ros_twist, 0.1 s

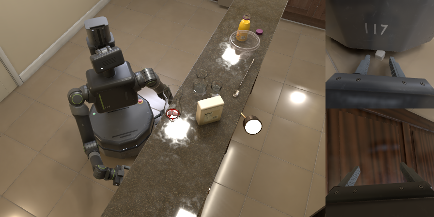R 612 -26 434, 27 84 -47, -95 31 0, 105. L -13 282 23, 0 -92 -39, -100 0 0, 49. Camera 1311 -35 2038, -57 17 -80, 31 95 -2

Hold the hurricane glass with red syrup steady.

right_twist: {linear: {x: 0.000, y: 0.000, z: 0.000}, angular: {x: 0.00, y: 0.00, z: 0.00}}
right_gripper: {position: 0.105}
left_twist: {linear: {x: -0.001, y: -0.022, z: -0.009}, angular: {x: 0.00, y: 0.00, z: 0.00}}
left_gripper: {position: 0.049}
